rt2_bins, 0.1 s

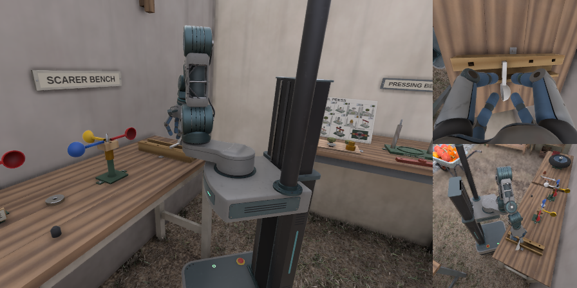R 244 -397 124, 18 -17 -97, 9 -98 18, 44, tips 0 -31 157, 31 0 157, 0 31 157, -31 0 157. Base. Camera 311 680 444, -24 -91 -33, -97 24 4

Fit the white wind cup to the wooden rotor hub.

0 128 128 128 131 128 128 186 128 128 128 128 128 128 128 128 128 128 128 128 128 128 128
